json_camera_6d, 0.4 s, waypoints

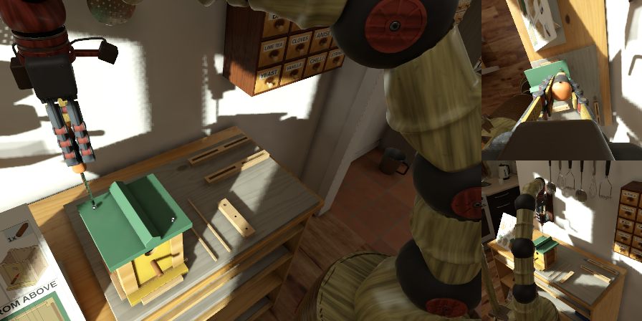R -287 -25 548, -10 74 67, -43 -64 64, 30. Base. Camera 739, 10 -73 -67
{"arm": {"position": [-0.287, -0.025, 0.548], "rotation": [-0.896, 0.226, -0.382, -0.433, -0.637, 0.637], "gripper": 0.030}, "base": [0.000, 0.000, 0.000]}

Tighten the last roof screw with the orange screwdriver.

{"arm": {"position": [-0.291, -0.025, 0.548], "rotation": [-0.230, 0.640, -0.733, -0.968, -0.230, 0.102], "gripper": 0.000}, "base": [0.000, 0.000, 0.000]}
